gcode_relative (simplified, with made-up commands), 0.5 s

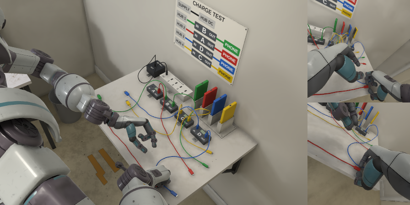R 407 -270 802, 1 0 -100, 100 -1 1, 8, tips 24 38 134, 27 78 135, 8 55 93. L 450 -156 924, -3 -84 -55, -100 0 5, 12, tips 22 -35 153, 23 -80 155, 9 -54 93. Base. Camera 73 -696 1882, 41 55 -73, 80 -60 0

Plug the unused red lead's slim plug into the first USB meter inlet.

T1 G91 G1 X0.0 Y0.0 Z0.0 A0.0 B0.0 C0.0 S0.4
T1 M100 (thumb) 0.1 4.7 0.0
T1 M100 (index) 1.1 -7.1 0.1
T2 G91 G1 X0.0 Y0.0 Z0.0 A0.0 B0.0 C0.0 S11.5
